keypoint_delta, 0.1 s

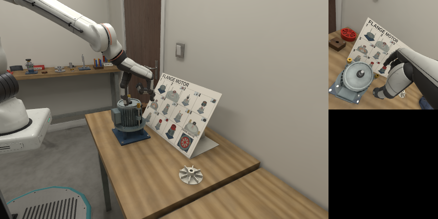R -102 300 769, 1 100 1, 89 -1 46, 64, tips 21 10 177, 22 130 178, 9 62 105, -14 57 94, -30 55 84. Base. Camera 512, 1 41 91, 100 -3 0

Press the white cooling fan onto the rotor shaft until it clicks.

R536523462513500508492499488t500510500i500490500m500500500r500500500l500500500 B500500500
